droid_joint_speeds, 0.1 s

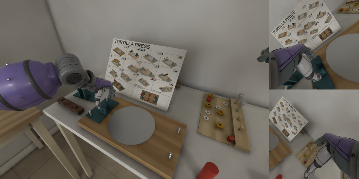R joints 125 52 -50 120 -98 112 -120, 444 -194 346, 0 0 -100, 100 0 0, 96, tips 15 -12 123, 21 106 124, 4 106 125, -13 107 122. L joints 89 64 -59 115 59 -70 32, 531 245 92, 1 7 -100, -96 27 1, 60, tips 15 -9 124, 24 -84 126, 6 -84 125, -10 -40 66. Torso joints 411. Base. Camera 178 22 447, 78 20 -59, 25 -97 0

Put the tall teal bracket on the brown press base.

[0.00, -0.01, 0.00, 0.00, 0.00, 0.00, 0.00, 0.00, 0.000, 0.000, 0.000, 0.000, 0.000, 0.000, 0.000, 0.000, 0.000, 0.000, 0.000, 0.000, 0.08, 0.02, 0.12, -0.15, -0.16, -0.28, 0.57, 0.34, 0.001, 0.021, 0.000, 0.000, -0.034, 0.000, 0.000, -0.030, 0.000, 0.000, 0.000, 0.000, 0.000, 0.000, 0.000, 0.00]
